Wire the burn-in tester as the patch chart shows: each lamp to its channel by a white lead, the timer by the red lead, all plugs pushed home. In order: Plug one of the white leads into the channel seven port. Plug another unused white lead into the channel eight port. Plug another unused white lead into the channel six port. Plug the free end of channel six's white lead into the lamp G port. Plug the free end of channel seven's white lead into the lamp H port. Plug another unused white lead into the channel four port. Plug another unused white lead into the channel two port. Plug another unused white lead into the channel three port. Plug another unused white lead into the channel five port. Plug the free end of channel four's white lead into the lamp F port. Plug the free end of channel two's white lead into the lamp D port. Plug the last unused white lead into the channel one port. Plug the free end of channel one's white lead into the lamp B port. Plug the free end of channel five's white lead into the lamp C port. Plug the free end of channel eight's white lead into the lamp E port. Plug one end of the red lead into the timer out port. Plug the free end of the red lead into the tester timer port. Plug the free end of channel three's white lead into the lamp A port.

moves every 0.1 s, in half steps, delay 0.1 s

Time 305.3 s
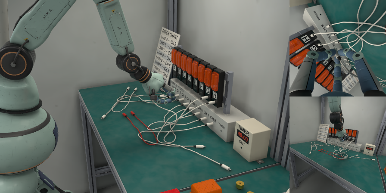C523 R526637552568568527431545557006t500486643i508504645m491505646e453513530

R545510538478464467500
R547512541476466466500
R551516543475468465500
R551518543478472467500
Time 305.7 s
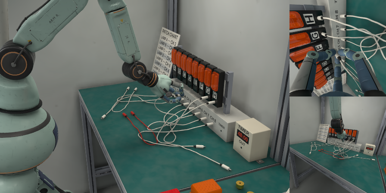C523 R536639561575556535434570528006t500486643i508505645m491506646e461523533

R547516539482476472500
R536514532486482477500
R522510521492490486500
R513506510498496492500t500516490i469488476m531485474
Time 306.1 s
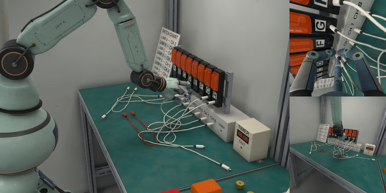C523 R545643569578547541446584508006t500486643i508505645m491506646e466532536

hold
hold
hold
R502500501
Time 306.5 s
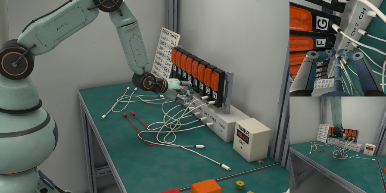C523 R547643570579545542448585508006t500486643i508505645m491506645e466533536

R508498503500502500500
R515496502500504500500
R518496504500506500500
R520498506500506500500
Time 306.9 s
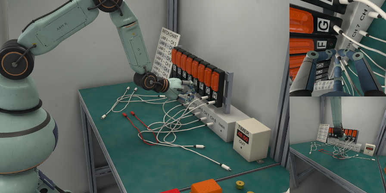C523 R549642570580545540448585509006t500486643i508505645m491506645e467533537

R517500506
R513500506
R510498504
R510498504
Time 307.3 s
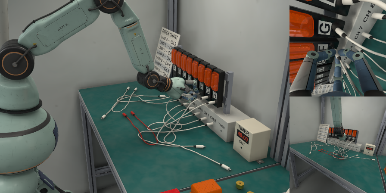C523 R552642572581545539448585510006t500486643i508505645m491506645e467534537

R510500504
R511500505t500517490i474488479m526482476
R514500504t500513493i482486485m519484484
R517500506
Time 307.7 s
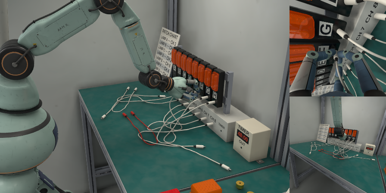C523 R554642572581545539448585509003t500486643i504505643m496508644e467534538

R519500507t500516492i478486482m522482481
R521502508t500519490i475487479m524481478
R511504505t500517490i476491481
hold
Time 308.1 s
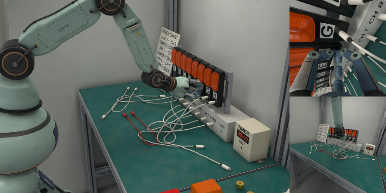C523 R557642573581545539448585510000t500489642i504498642m498505643e468536538

Rt500496505i501505505m496498504
hold
Ri500504504m498497503
R506500501t500499503i497500501m504495500
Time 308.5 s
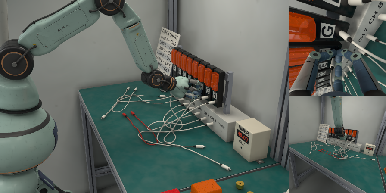C523 R556642573581545539448585510001t500491644i506503647m493505648e468536538

R500502500t500500503i495498500m506496499
Rt500500502i494497499m507496498
R502502501t500502501m507496498
Rt500503501
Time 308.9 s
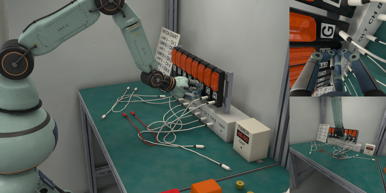C523 R556642573581545539448585510000t500491646i506502649m494504649e468535538

R502502501t500504501
R502502501t500505500m506496497
Rt500506499
Rt500507499
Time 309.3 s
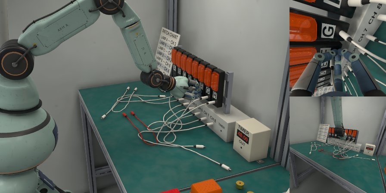C523 R556641572581544539449585510000t500493648i507504650m494504650e467535538

Rt500509495i485491491m516490490
Rt500519488i472484479m527483479
Rt500527480i463478466m537477465
Rt500527480i463478464m537477464
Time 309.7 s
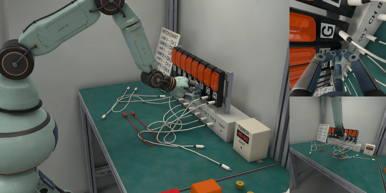C523 R556642573581545539448585510000t500495647i506504649m495504649e468535538

Rt500526482i464479467m535478466
Rt500526481i463478465m536478465
hold
hold
hold
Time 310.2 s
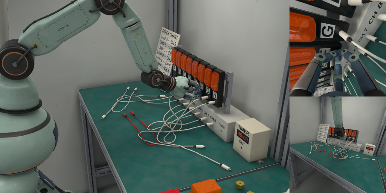C523 R556642573581545539448585510000t500496646i505504649m496504649e468535538

hold
hold
hold
hold
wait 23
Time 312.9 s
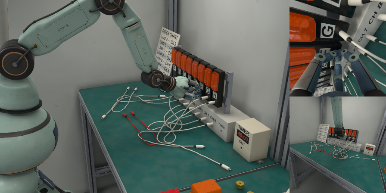C523 R556642573581545539448585510000t500496646i505504649m496504649e468535538

hold
hold
hold
hold
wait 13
